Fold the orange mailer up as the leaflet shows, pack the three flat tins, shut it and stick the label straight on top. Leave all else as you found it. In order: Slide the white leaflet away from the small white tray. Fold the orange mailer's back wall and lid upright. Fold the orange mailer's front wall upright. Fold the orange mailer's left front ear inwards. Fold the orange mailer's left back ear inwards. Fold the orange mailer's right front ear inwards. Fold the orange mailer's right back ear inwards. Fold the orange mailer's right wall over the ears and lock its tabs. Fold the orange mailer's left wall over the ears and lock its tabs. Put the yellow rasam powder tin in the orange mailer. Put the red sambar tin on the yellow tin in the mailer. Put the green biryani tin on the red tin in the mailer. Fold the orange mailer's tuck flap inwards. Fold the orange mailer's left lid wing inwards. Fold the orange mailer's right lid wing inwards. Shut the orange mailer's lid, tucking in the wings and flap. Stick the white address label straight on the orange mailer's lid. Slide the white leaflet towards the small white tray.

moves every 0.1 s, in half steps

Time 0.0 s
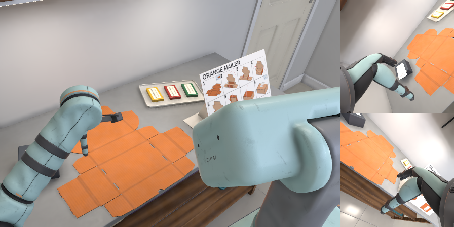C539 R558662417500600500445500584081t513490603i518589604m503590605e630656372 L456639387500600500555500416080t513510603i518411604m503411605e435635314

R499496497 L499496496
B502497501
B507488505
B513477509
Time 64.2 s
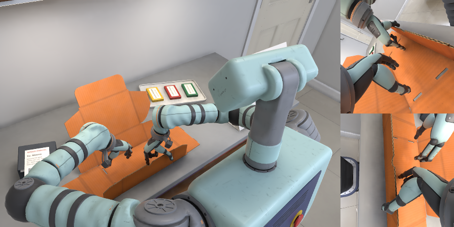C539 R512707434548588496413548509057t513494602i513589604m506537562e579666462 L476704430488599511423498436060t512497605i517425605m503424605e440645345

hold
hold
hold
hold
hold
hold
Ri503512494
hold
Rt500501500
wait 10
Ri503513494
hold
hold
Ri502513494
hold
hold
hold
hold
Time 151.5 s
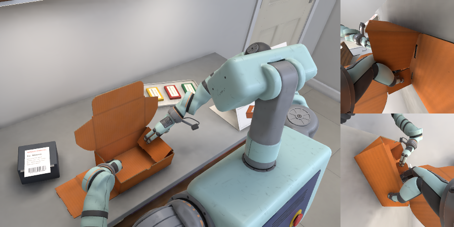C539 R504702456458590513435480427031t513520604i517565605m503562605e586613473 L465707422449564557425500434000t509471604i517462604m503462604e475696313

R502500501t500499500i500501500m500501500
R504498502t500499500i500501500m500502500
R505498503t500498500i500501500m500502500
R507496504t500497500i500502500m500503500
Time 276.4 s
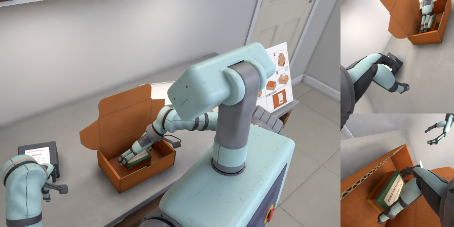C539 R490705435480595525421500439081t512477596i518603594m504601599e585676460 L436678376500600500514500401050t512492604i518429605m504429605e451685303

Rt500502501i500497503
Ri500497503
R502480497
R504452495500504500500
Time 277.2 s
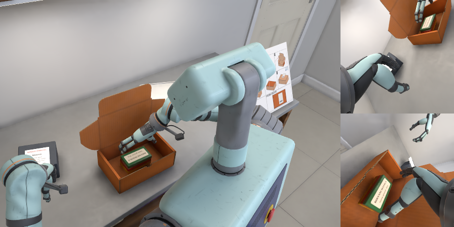C539 R492689433486596524410498456081t513478597i518600597m504601599e581670465 L436678376500600500514500401050t512492604i518429605m504429605e451685303

R507476498493526499500
R503488500496512499500
hold
R501498498
hold
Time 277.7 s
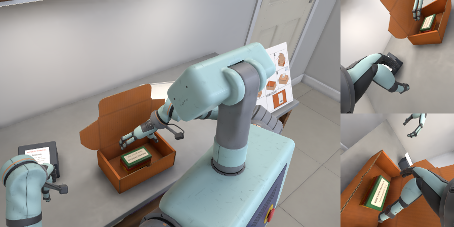C539 R493687434489597522407497464081t513478597i518600597m504601599e580669466 L436678376500600500514500401050t512492604i518429605m504429605e451685303

hold
hold
R502498497
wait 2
R501496498
hold
B499500499
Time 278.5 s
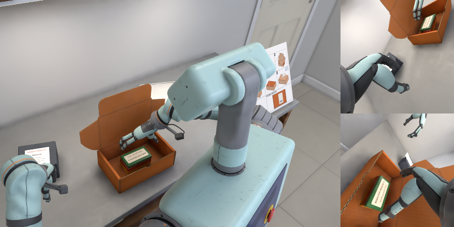C539 R493687433488597522407497464081t513478597i518600597m504601599e580669466 L436678376500600500514500401050t512492604i518429605m504429605e451685303

B494497490
B483492473
B473488457
B466486446
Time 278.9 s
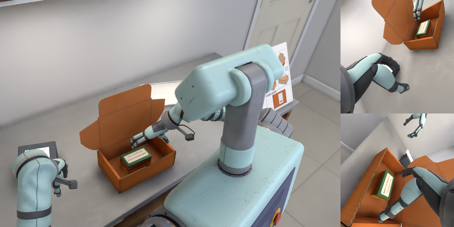C539 R506688436491597523404498471081t513478597i518600597m504601599e597669462 L445679383501600500506500400050t512492604i518429605m504429605e455685309

B464485443
B467486447
B474489458
B484493475
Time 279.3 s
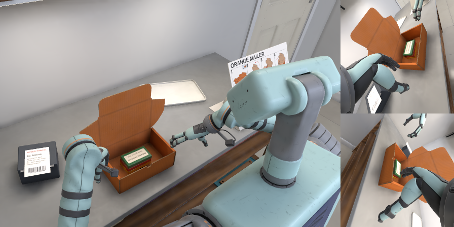C539 R538687437493597524401497486081t513478597i518600597m504601599e629669449 L470677394500600500490500400050t512492604i518429605m504429605e466685321

hold
hold
hold
hold
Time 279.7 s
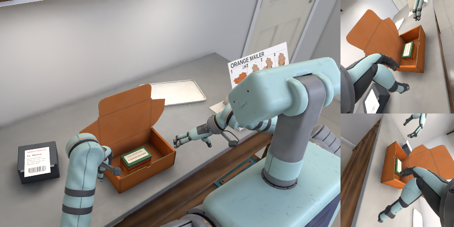C539 R539688437495597524401498488081t513478597i518600597m504601599e632669447 L470679396501600500489500401050t512492604i518429605m504429605e467686322

hold
hold
hold
hold
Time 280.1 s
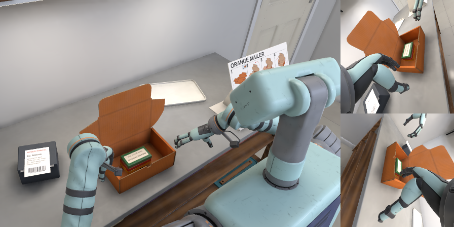C539 R540687437494597524401497488081t513478597i518600597m504601599e632669447 L471678395500600500489500401050t512492604i518429605m504429605e467685321

R478496499498506499500t500501500i500498501m500497501 L487488505511500490500t500502500i500498500m500498500
R460496497496510500500t500507504i500492505m500492505 L475478511524500480500t500506500i500494500m500494500
R453496496496512500500t500511506i500489507m500488506 L470476513529502476500
R453494496496512500500t500510506i500489506m500488505 L470476513529502476500e531520518
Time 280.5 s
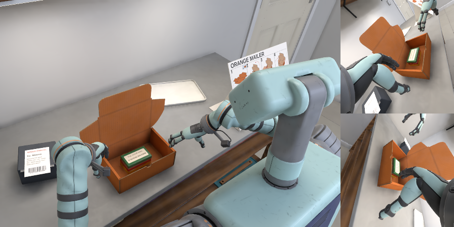C539 R533687437496597522400497494081t513483600i518594602m504594603e623670449 L466675398513598514489516402059t512496604i518425606m504425605e470688322

R454494495496512500500t500507503i500487503m500488502 L472478514528500477500e531518523
R456496495496512500500t500508502i500488502m500490501 L472478514528500477500e525514522
R457496498495512502500t500511501i500491500m500488500 L472476514528500477500e522510523
R455496497495512502500t500508501i500490500m500488500 L474478514528500477500e520506524
